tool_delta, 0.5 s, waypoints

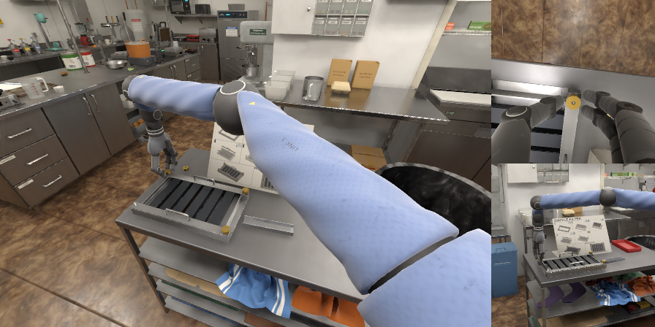R -347 570 747, 0 100 1, 26 -1 96, 30, tips 0 -27 177, 15 26 178, -15 25 178. Head -9 35. Camera 633, 0 58 81, 100 0 0

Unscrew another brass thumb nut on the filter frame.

R499500500500500499489t500506500i500494500m500495500
